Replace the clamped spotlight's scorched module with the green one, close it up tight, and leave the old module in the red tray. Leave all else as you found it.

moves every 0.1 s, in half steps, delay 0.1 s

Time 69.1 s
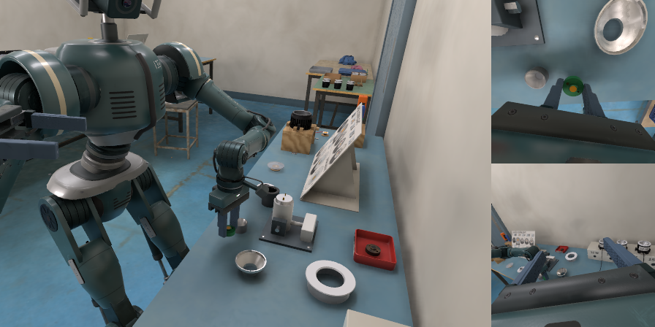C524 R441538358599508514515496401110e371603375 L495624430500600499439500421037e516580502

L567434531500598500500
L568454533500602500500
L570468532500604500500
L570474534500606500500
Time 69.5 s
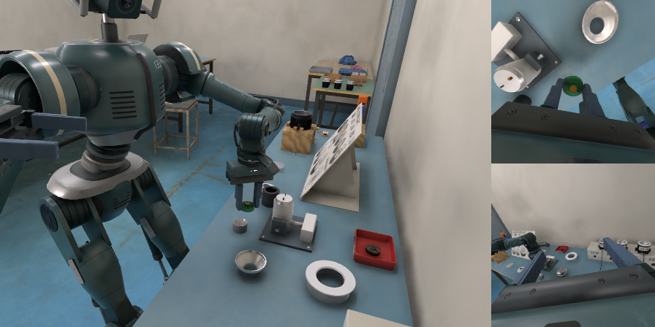C524 R441538358599508514515496401110e371603375 L508610436500600500403500475037e523568508

L568480533500604500500
L568484533500604500500
L568488533500604500500
L570490532497606499500
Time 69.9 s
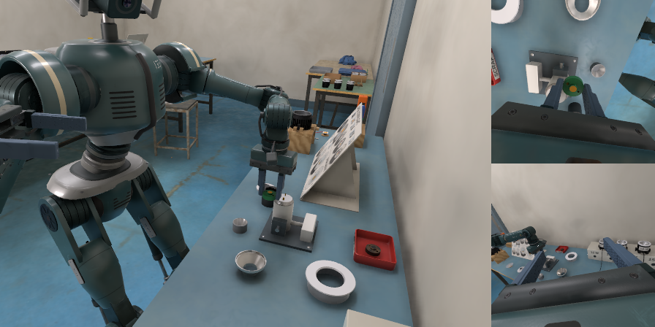C524 R441538358599508514515496401110e371603375 L524605443500600500417500556037e525559519

L565496532498600501500
L560502530500592500500
L543512522499568498500
L525518513499542498500
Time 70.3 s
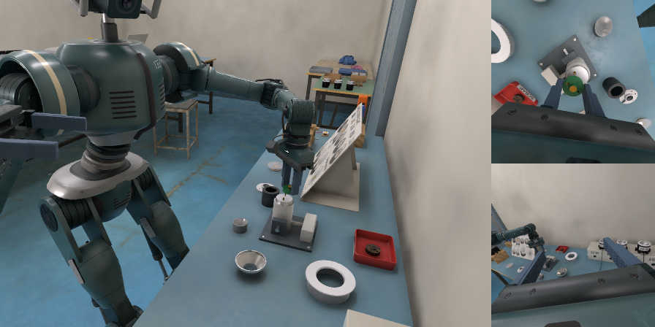C524 R441538358599508514515496401110e371603375 L537604449500600500471500596037e526556524

L511516506
L503506501502506499500
hold
hold
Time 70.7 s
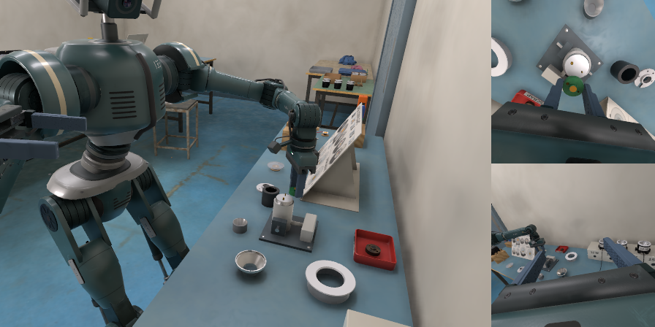C524 R441538358599508514515496401110e371603375 L539607450500600500484500599037e525557524

L485500496
L471502494498498501500
L464502492
L466502493500498500500
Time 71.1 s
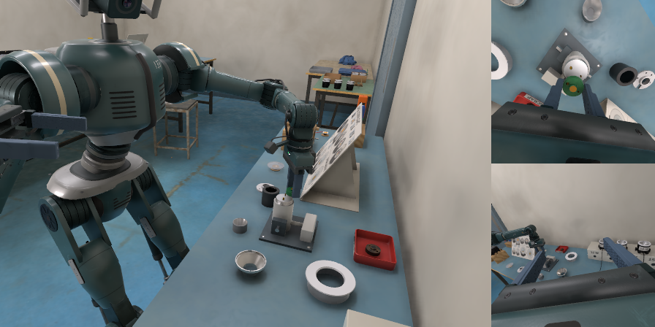C524 R441538358599508514515496401110e371603375 L536607450500600500483500599037e525557524

L479502497
hold
hold
hold
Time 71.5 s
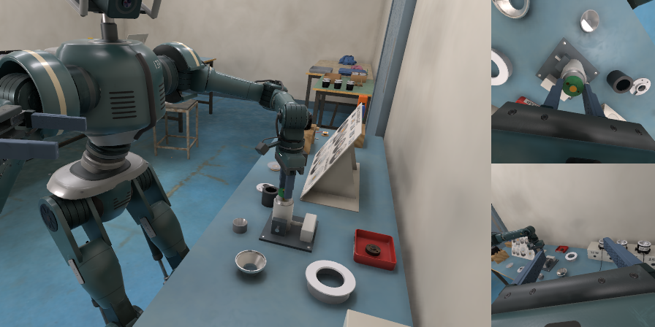C524 R441538358599508514515496401110e371603375 L532607449500600500483500598037e525558524

L499500498
L499502498
L500506500
L500508500
L500510500
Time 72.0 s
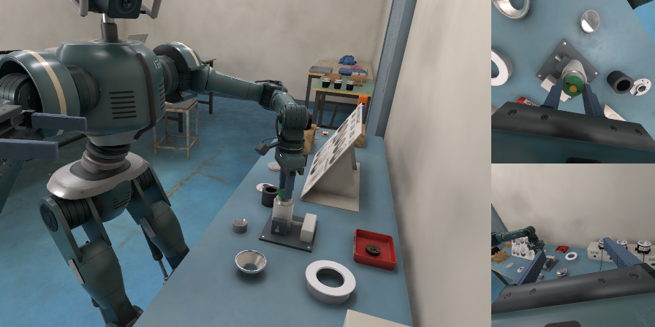C524 R441538358599508514515496401110e371603375 L532608449500600500483500598037e525558524

L500510500
L500510500
L500510500
L500510500
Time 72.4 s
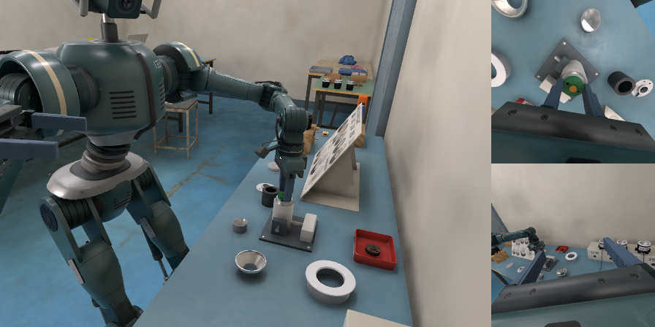C524 R441538358599508514515496401110e371603375 L532610449500600500483500598037e525559524

hold
L500500500
hold
hold
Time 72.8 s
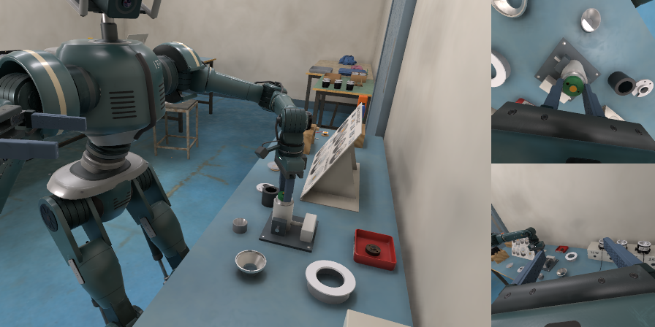C524 R441539358599508514515496401110e371603375 L532610449500600500483500598037e525559524

hold
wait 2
L500500500500500500515
hold
hold
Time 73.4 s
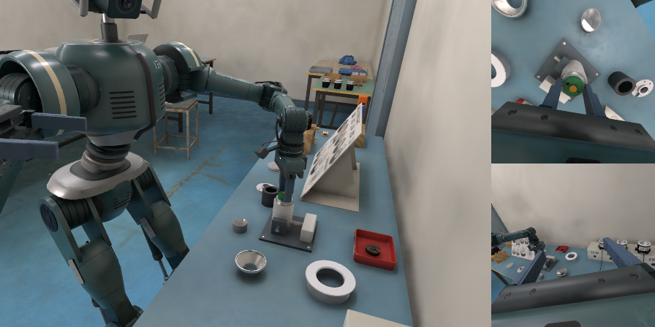C524 R441538358599508514515496401110e371603375 L532610449500600500483500598048e525559524

hold
L500494500
L500480500500498500500
L491474504492488501514
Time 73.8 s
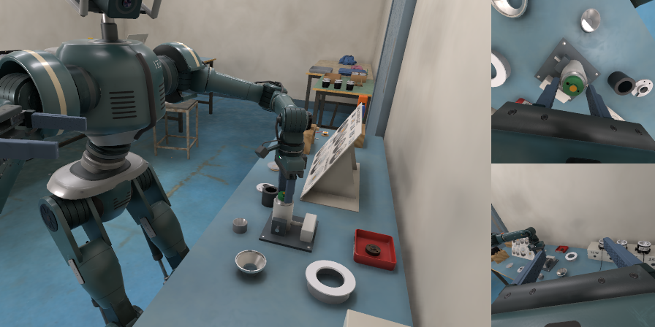C524 R441538358599508514515496401110e371603375 L532609449500600500482500598052e525559524

L477480508481470502500
L461488516468448506500
L446496522453428513500
L437502526445418525500
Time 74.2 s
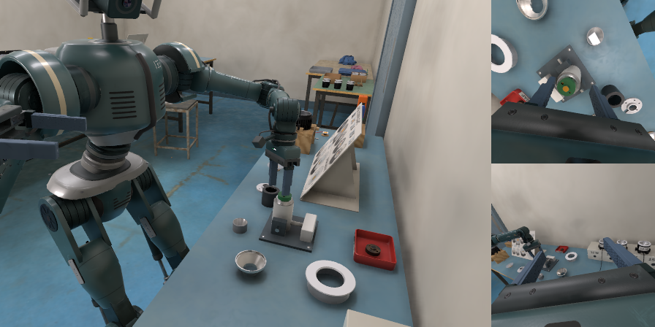C524 R441538358599508514515496401110e371603375 L526605451500599483457515589066e523559533

L434506528444418536500
L433518522446422546500
L432536515451428555500
L439556501457442555500
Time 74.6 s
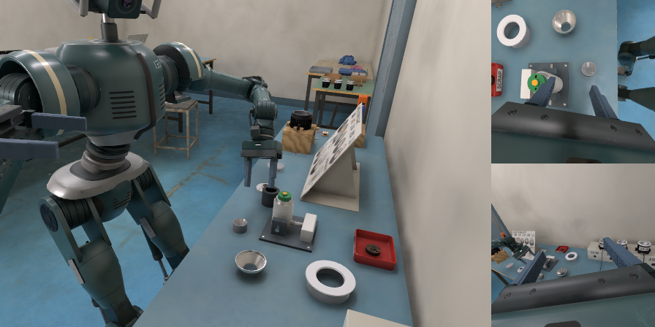C524 R441538358599508514515496401110e371603375 L512608457495583445411522541066e511561559

L454578486469460543500
L470578478481478526500
L486558478491492513500
L496534486
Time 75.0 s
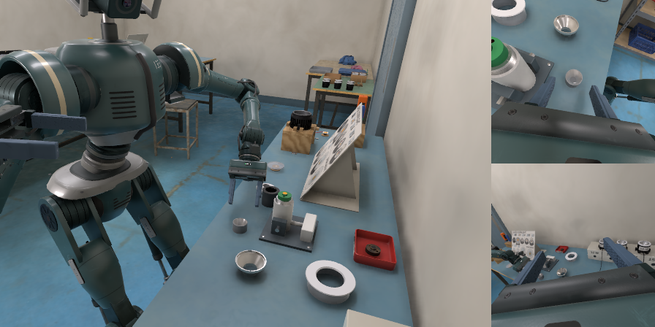C524 R441538358599508514515496401110e371603375 L503623454490569428401501514066e503565567

L498516495
hold
hold
hold
L500508491
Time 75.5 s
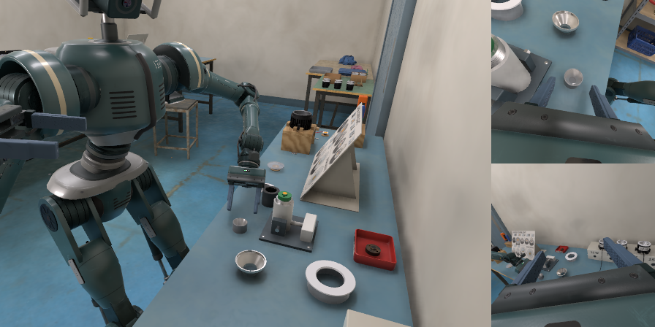C524 R441538358599508514515496401110e371603375 L503626453490568427401500514066e503568565

L498518481500498500489e509516481
L495528469
L494532463500500500500
L494532468
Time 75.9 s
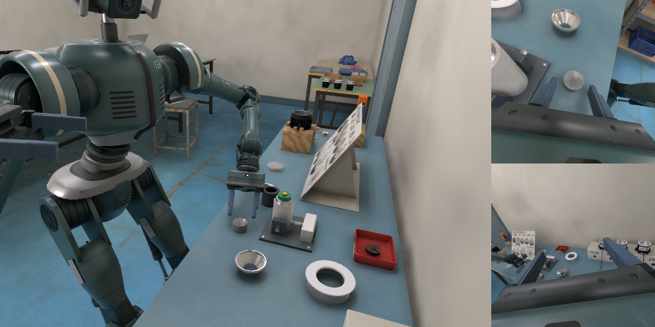C524 R441538358599508514515496401110e371603375 L502629449490568427401500513055e505572561

L496524476
L499512487
hold
hold
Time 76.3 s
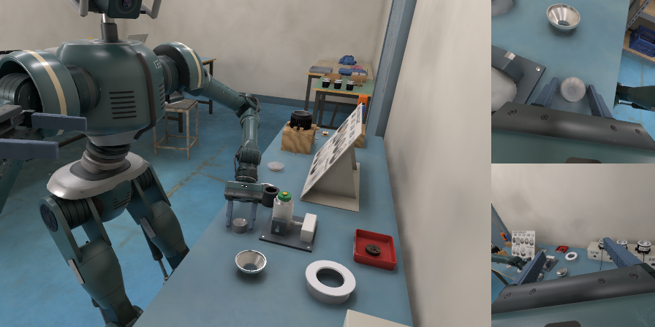C524 R441538358599508514515496401110e371603375 L501634444490568427401500514055e505578556

L500500500500500500483
hold
hold
hold
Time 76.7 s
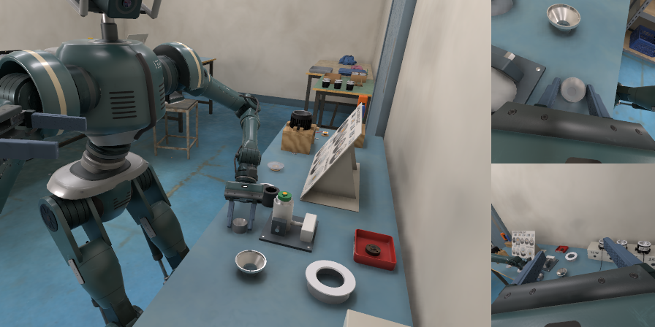C524 R441538358599508514515496401110e371603375 L501634443490568427401500514044e505578556

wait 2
L501500502500500500496
hold
L500500500
hold
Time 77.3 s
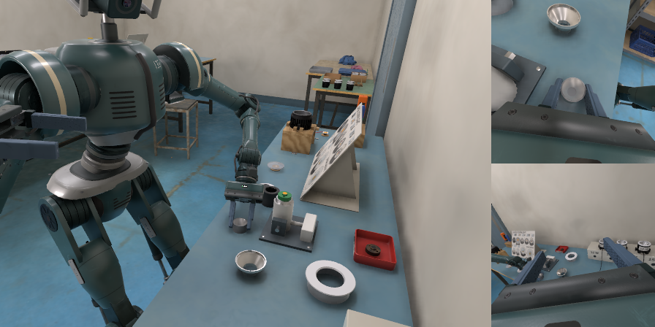C524 R441538358599508514515496401110e371603375 L501634444490568427401500514041e505577556

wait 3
L500484500
L503466501
L514436507500498500500
L527414516500494500500
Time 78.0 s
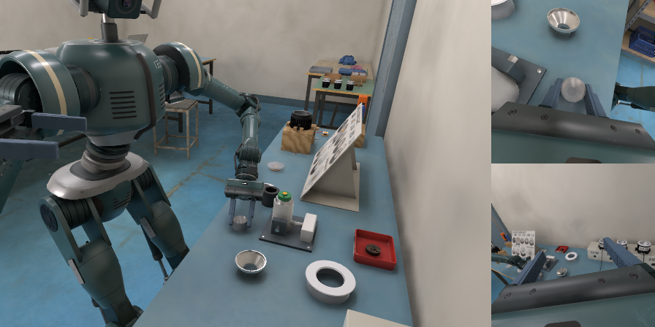C524 R441538358599508514515496401110e371603375 L502631444490568427401500514041e505576557

L546404528500492500500
L563410537500490500500
L578418546500488500500
L584428550500486500500
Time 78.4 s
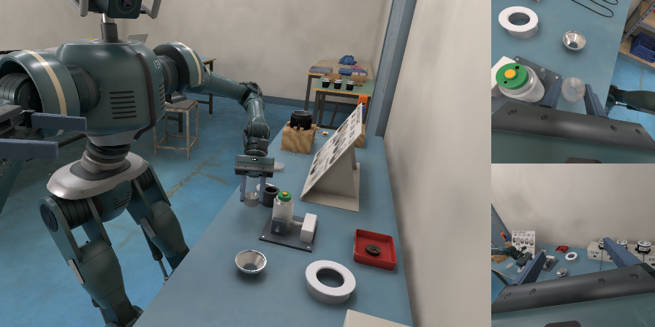C524 R441538358599508514515496401110e371603375 L510613449494568427400500508041e506565563

L580444545500486500500
L571462536500486500500
L550486519499490498500
L529506506
